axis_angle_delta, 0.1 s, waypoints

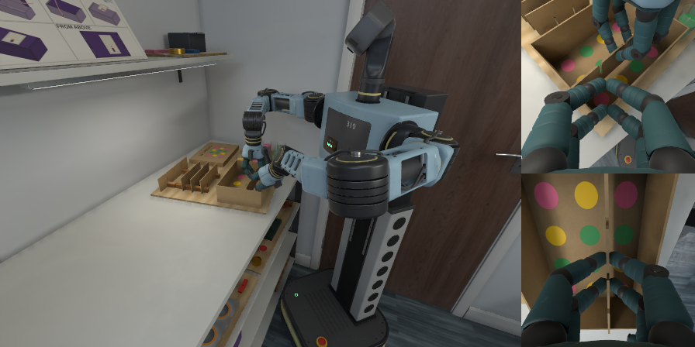R 328 -232 85, -1 0 -100, -83 56 1, 0, tips 19 -7 130, 19 7 130, -19 7 130, -19 -7 130. L 337 -130 105, 13 -70 -71, -98 -18 0, 0, tips 19 4 130, 19 -9 130, -19 -7 130, -19 6 130. Base. Camera 597 577 555, -30 -82 -48, -94 34 1

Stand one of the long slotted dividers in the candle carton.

right position: 0.1 0.0 -1.0; rotation: 0.05 -0.94 -0.35 0.2; gripper: 0.0; thumb: 0.0 0.8 -0.4; index: 0.0 -1.5 -0.7; middle: 0.0 -1.5 -0.7; ring: 0.0 1.4 -0.7
left position: 0.0 0.0 0.0; rotation: 0.24 0.17 0.96 0.7; thumb: 0.0 -0.2 -0.1; index: 0.0 0.4 -0.2; middle: 0.0 0.4 -0.1; ring: 0.0 -0.4 -0.1
base: 0.0 0.0 0.0
